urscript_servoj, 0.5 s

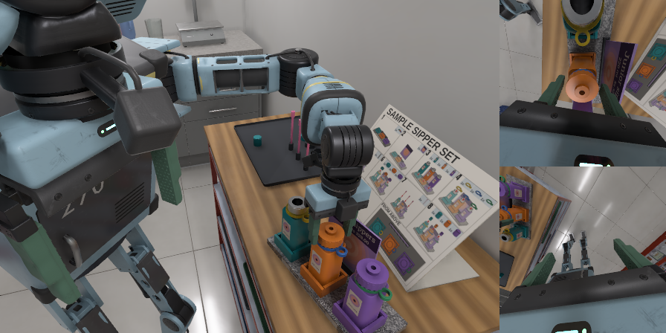R joints 131 36 -73 101 -63 115 -107, 395 -174 458, 0 0 -100, 0 -100 0, 110. L joints 109 37 -95 96 91 -85 -166, 505 182 170, 0 -1 -100, 70 71 0, 66. Torso joints 476. Base. Camera 587 -290 658, -40 71 -57, 88 48 -2
servoj([2.2907, 0.6365, -1.2735, 1.7556, -1.0926, 2.0155, -1.8603]) # right
rq_move(0) # right
servoj([1.8987, 0.6486, -1.6662, 1.6720, 1.5916, -1.4871, -2.9026]) # left
rq_move(102) # left
set_torso([0.476])
set_base([0.000, 0.000, 0.0000])

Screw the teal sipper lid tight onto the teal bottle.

servoj([2.2911, 0.6354, -1.2735, 1.7556, -1.0922, 2.0155, -1.8591]) # right
servoj([1.9450, 0.6849, -1.6299, 1.7014, 1.6319, -1.5477, -2.8889]) # left
rq_move(95) # left
set_base([0.000, 0.000, -0.0001])
